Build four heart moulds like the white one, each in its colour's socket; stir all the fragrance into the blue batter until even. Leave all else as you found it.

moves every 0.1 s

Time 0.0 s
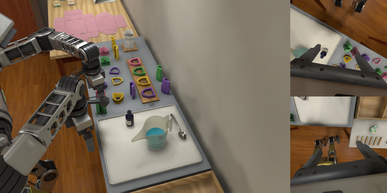C545 R453676378499600500553501415110e433620309 L452692445500600500447500585110e398653490

hold
B504500499
B515500497
B529500494
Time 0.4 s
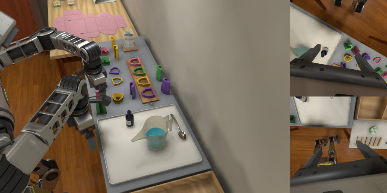C545 R456676379500600501552501415110e434620310 L455692446501600500447500585110e401653491

B542500492
B552499490
B558499488
B560499488
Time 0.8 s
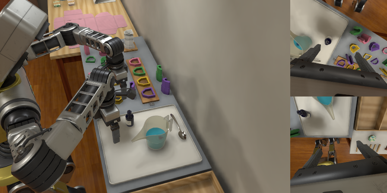C545 R473676387499600500550501413110e450620319 L474692453500600500450500586110e422653501

B557500488
B552500489
B543500491
B531499494
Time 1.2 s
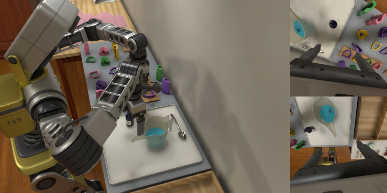C545 R492676395499600500547501412110e467620328 L496693462500600500452500588110e445653511

B517500497
hold
hold
hold
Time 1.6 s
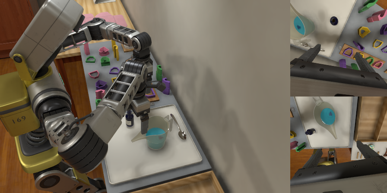C545 R495676397499600500546501411110e470620329 L499692463500600500453500588110e449653513

hold
hold
hold
hold
L497495500500504500487
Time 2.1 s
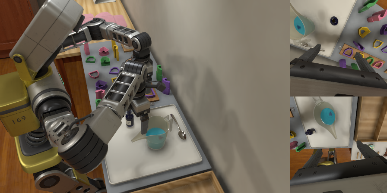C545 R496676397499600500546501411110e470620329 L499692463500600500453500588110e449653512

L492491500500510500475e496492505
L481494500500522500500e493493511
L471500500500533500493e489492517
L466507500500540500500e486495521
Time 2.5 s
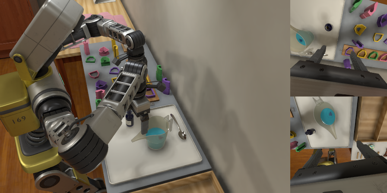C545 R496676397499600500546501411110e470620329 L492690463500600500482500598078e446650517

L463511500500543501496
L462514500500544501500
L462515500500544501496
L462516500500544501500
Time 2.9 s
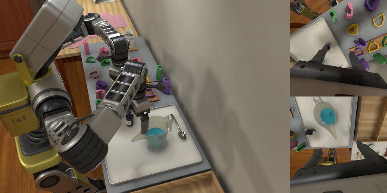C545 R496676397499600500546501411110e470620329 L475696463500600500547500588070e441653525

L462516500500544500496
L464516500500543500500e491510511
L465517500500542501497
L467521500500539501500
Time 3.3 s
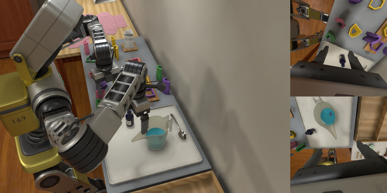C545 R496676397499600500546501411110e470620329 L459703462500600500591500542063e437659530

L471523500500534501500
L482521500500521500500
L493517500500508500500
L499509500500502500500
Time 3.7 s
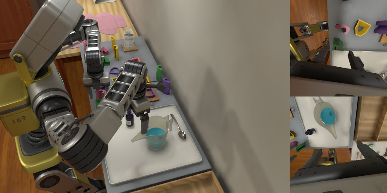C545 R496676397499600500546501411110e470620329 L451712462500600500600500509063e435665532

hold
hold
L500506500
L501514499500499501500
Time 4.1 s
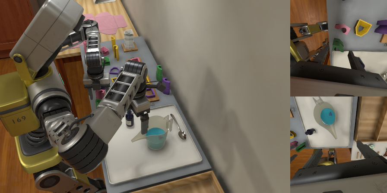C545 R496676397499600500546501411110e470620329 L451714462500600500600500509063e435666532

L500521499
L500525500
L500522500
L500515500500500499460
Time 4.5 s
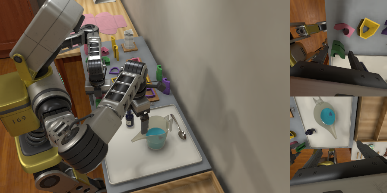C545 R496676397499600500546501411110e470620329 L451723462499600500600501509063e434672532

L500508500500500499460
L500503500500500500460
L500501500500500500490
L500500500500500500490
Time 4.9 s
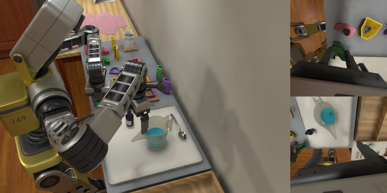C545 R496676397499600500546501411110e470620329 L451725462500600500600500509041e434673532

L500494500500500500490
L500485500
L501470501500498500500
L502458503500495500500
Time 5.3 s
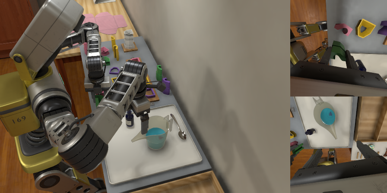C545 R496676397499600500546501411110e470620329 L451716462500600500599500512041e434669532

L505453509500489500500
L510455515500480501500
L515468524500468501500e486479511
L519483530501459500500e481487516
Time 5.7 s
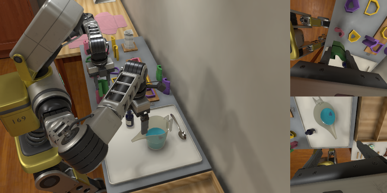C545 R496676397499600500546501411110e470620329 L455700469499600500592501540041e431658536

L521494534501455500500e481493514
L521498534500454500500
L521500534500454499500
L521500534501455499500
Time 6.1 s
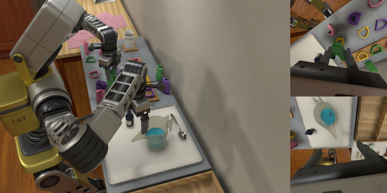C545 R496676397499600500546501411110e470620329 L464699484500600499545501589041e423657541

L522500534501455500500
L521500534501454500500
L521499534501454499500
L521499534500454499500e494497503
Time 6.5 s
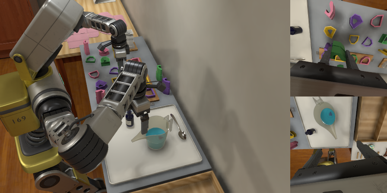C545 R496676397499600500546501411110e470620329 L474698501500600500469500595041e419657544

L521499534500454500500e497495501
L521499534500455500500e499496500
L521499534501455499500
L521499534501454499500
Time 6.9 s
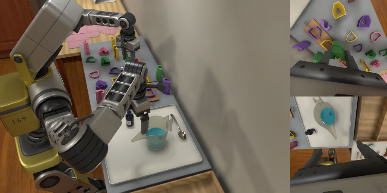C545 R496676397499600500546501411110e470620329 L483698516500600500415500553041e418655544

L521499533501454500500
L521501533500455500500
L520509531500458499500e507501496
L517519528501463499500e508504496
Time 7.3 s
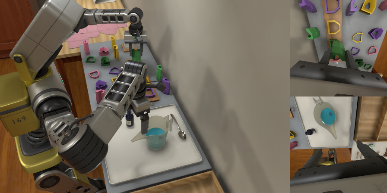C545 R496676397499600500546501411110e470620329 L492701530500600500400500490041e421656542

L512529519501474500500
L506534510500486500500
L502529504500495499500
L501519501
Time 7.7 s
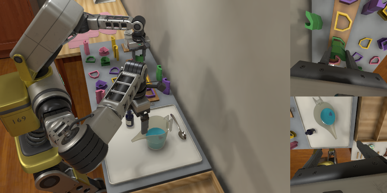C545 R496676397499600500546501411110e470620329 L494712534500600500404500471041e423661542

L500509499500500500500
L500503499
hold
hold
L500505500
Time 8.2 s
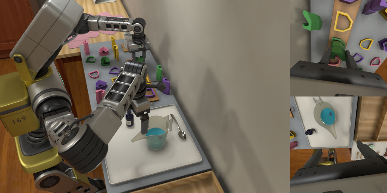C545 R496676397499600500546501411110e470620329 L494715534500600500404500471041e423662542

L500510500500501499500
L500512500
L500512500
L500513500
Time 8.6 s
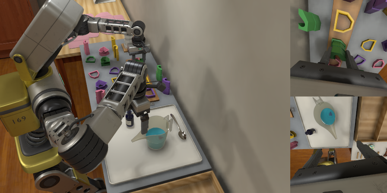C545 R496676397499600500546501411110e470620329 L494720534501600500404500472041e422665542

L500511500
L500506500
hold
L500502500
hold
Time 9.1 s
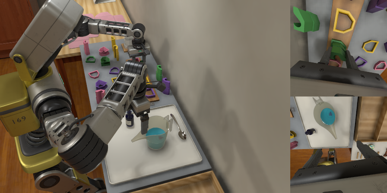C545 R496676397499600500546501411110e470620329 L494722534501600500404501472041e422666542

L500502500500500500516
hold
hold
hold
L500499500
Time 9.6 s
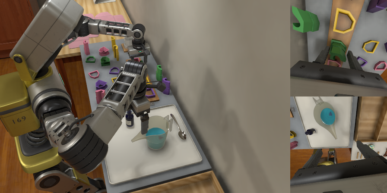C545 R496676397499600500546501411110e470620329 L494723534500600500404500472057e422666542

L500493500
L500485500
L500473500e501485501
L497464502500502500500e499480501
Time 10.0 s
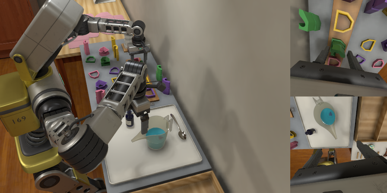C545 R496676397499600500546501411110e470620329 L494716534501600500404501472057e422663542

L483467511500507500500
L469478521500513500500
L461487527500517500500
L458494528500519501503
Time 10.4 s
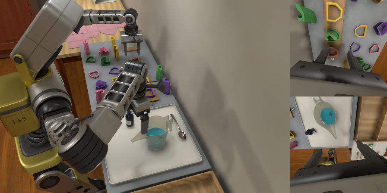C545 R496676397499600500546501411110e470621329 L483706542501600500401501489057e411659547

L457498529500520501500
L456501529500520501500
L455501530500519501500e456499508
L456500530500519500500
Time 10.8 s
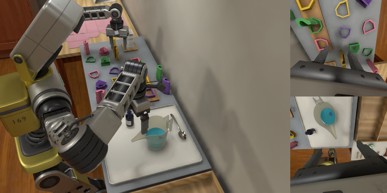C545 R496676397499600500546501411110e470621329 L463705555500600501402500519060e392659552

L456500529500520500500
L456501529500520501500
L456501530500520501500
L457501530500520501500
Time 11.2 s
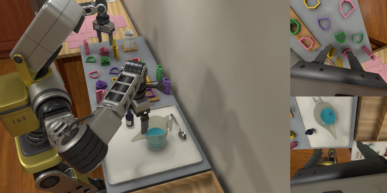C545 R496676397499600500546501411110e470620329 L444705567500600500412500547060e374660552

L457501530500519500500
L457501529500519500503
L458502528500519501500
L460504527500518501500
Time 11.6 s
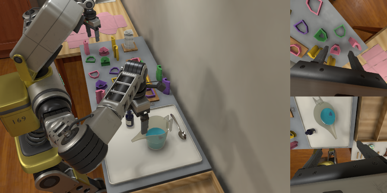C545 R496676397499600500546501411110e470620329 L427706578500600500426500567063e360661549

L463508525500517500500
L468512522500515500500
L481514514500509500500
L493514505
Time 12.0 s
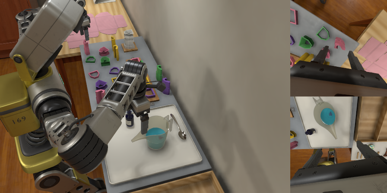C545 R496676397499600500546501411110e470620329 L411711588500600500444500583063e353662546

L499508501
hold
L500500500
hold
L500501500
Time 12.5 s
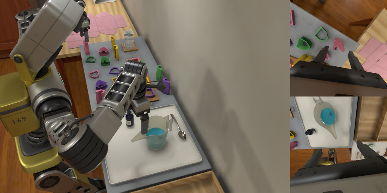C545 R496676397499600500546501411110e470620329 L411713589500600500444500583063e353662546

L500506500
L499513501501500500500
L499521501
L499525500
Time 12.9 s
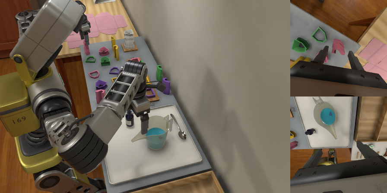C545 R496676397499600500546501411110e470620329 L411720589500600501444499583063e353663546

L500522500
L500515500500500500460
L500507500500500500460
L500502500500500500460
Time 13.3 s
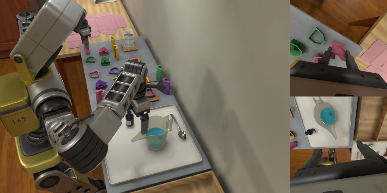C545 R496676397499600500546501411110e470620329 L411725589500600501444499583041e353663546

L500500500500500500490
L500499500500500500490
L500493500500500500490
L501484500
L503471498500499500500
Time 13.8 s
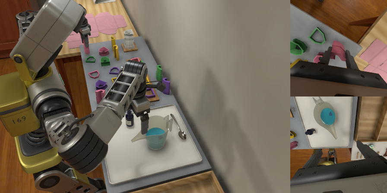C545 R496676397499600500546501411110e470620329 L411722589500600501444499583041e353663546

L507460496500497500500
L517458492500492500500
L528462488500487500500
L539474483500482500500e528494508
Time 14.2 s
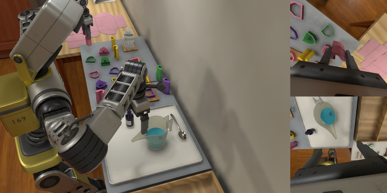C545 R496676397499600500546501411110e470620329 L418705586500600501435499576041e357662548

L546486480500478500500e533494509
L549495478500477500500e536495508
L550499478500476500500e539496507
L551499478500475499500e541496505
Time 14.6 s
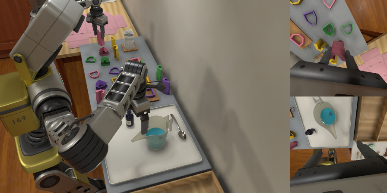C545 R496676397499600500546501411110e470620329 L436701578499600501416499554041e373659552

L551499477500475499500e541495502
L550499477500476499500e544495500
L550499478500476500500
L550500478500476500500
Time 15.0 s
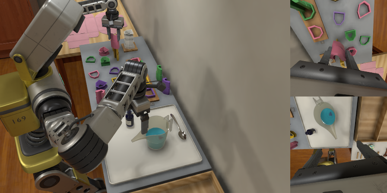C545 R496676397499600500546501411110e470620329 L461701567499600501401499515041e392657552

L550501478500476499500
L547505479500477499500
L542512481500479499500
L532523486500484499500
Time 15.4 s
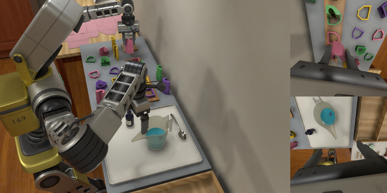C545 R496676397499600500546501411110e470620329 L480702559500600500401500485041e412658547

L521530491501490500500
L510526496501495500500
L503518499
L500509500
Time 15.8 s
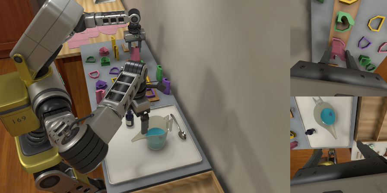C545 R496676397499600500546501411110e470620329 L488713556499600501404500472041e417663545

L500503500
hold
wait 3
L499499500
hold
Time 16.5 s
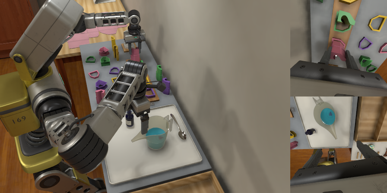C545 R496676397499600500546501411110e470620329 L488715556500600501404500472041e417663545

hold
L500500500
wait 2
L500505501499500500500
L500510501
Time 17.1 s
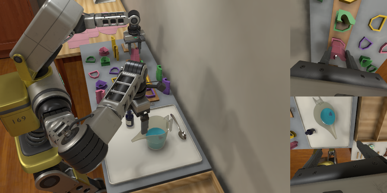C545 R496676397499600500546501411110e470620329 L487716556500600500404500472041e416663545

L500512500
L500512500e500503500
L500512500e500503500
L500512500e500502500
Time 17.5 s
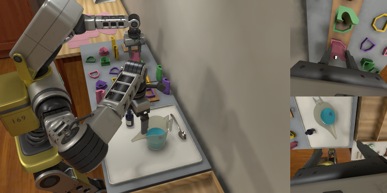C545 R496676397499600500546501411110e470620329 L487722556500600500404500472041e416665545

L500507500
hold
hold
L500502500500500499516
hold
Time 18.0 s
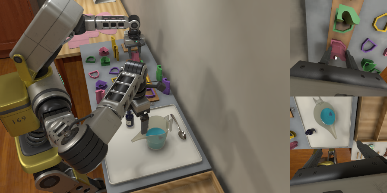C545 R496676397499600500546501411110e470620329 L487722556500600500404500472049e416665545

hold
hold
L500498500
L500493500
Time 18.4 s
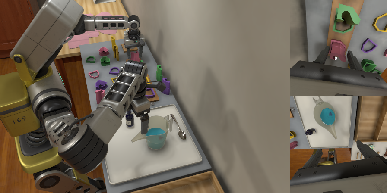C545 R496676397499600500546501411110e470620329 L487722556501600500404501472057e416665545

L500484500
L499471501500501500500
L497462503500505500500
L486467510499519500500
